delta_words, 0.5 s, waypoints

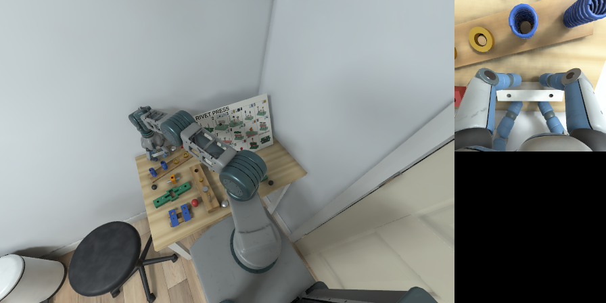R -383 767 582, 0 100 0, -96 0 28, 48, tips 0 -34 157, 34 0 157, 0 33 157, -33 0 157. Base. Head -28 52. Camera 794, 0 79 62, 100 0 0

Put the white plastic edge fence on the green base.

R right 0 tipaway 0 close 13t500507500i493500500m500493500r506500500 B500500500 E501500
